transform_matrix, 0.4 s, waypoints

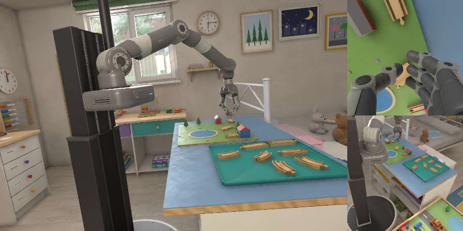R 470 570 886, 0 0 -100, 99 -15 0, 6, tips 0 -16 176, 30 11 178, 0 13 178, -30 12 178. Base. Camera 591 -783 1121, -34 92 -17, 94 33 -10
matrix: 0.153 0.988 0.002 0.470 0.988 -0.153 -0.004 0.570 -0.003 0.003 -1.000 0.886; gripper: 0.006; thumb: 0.000 -0.016 0.176; index: 0.030 0.011 0.178; middle: 0.000 0.013 0.178; ring: -0.030 0.012 0.178
base: 0.000 0.000 0.000

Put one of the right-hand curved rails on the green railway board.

matrix: 0.145 0.989 0.002 0.468 0.989 -0.145 -0.004 0.566 -0.004 0.003 -1.000 0.889; gripper: 0.033; thumb: 0.000 -0.032 0.176; index: 0.030 0.026 0.178; middle: 0.000 0.029 0.178; ring: -0.030 0.026 0.178
